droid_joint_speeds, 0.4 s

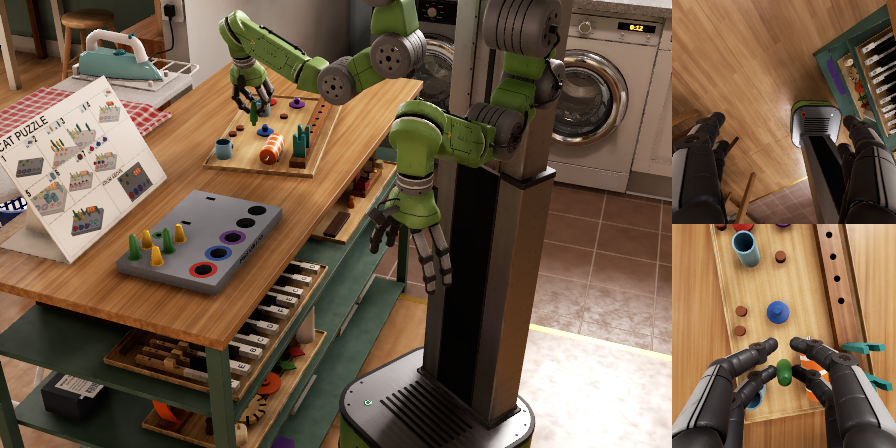R joints 65 -14 58 68 109 135 -68, 177 -608 133, -28 -19 -94, -58 82 1, 12, tips 18 -14 147, 18 14 147, -18 15 148, -18 -16 147. L joints 18 -33 94 56 74 -164 146, 424 309 226, 0 0 -100, 0 -100 0, 126, tips 18 74 147, 18 -74 147, -18 -74 147, -18 74 147. Torso joints 829. Base. Camera 1209 1157 1016, -51 -68 -53, -81 59 1

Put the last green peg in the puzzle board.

[-0.37, 0.09, 0.00, -0.05, 0.12, -0.13, -0.24, 0.90, 0.000, 0.000, 0.000, 0.000, 0.000, 0.000, 0.000, -0.003, -0.002, 0.000, 0.003, -0.001, 0.00, 0.00, 0.00, 0.00, 0.00, 0.00, 0.00, 0.00, 0.000, 0.000, 0.000, 0.000, 0.000, 0.000, 0.000, 0.000, 0.000, 0.000, 0.000, 0.000, 0.000, 0.000, 0.000, 0.000]
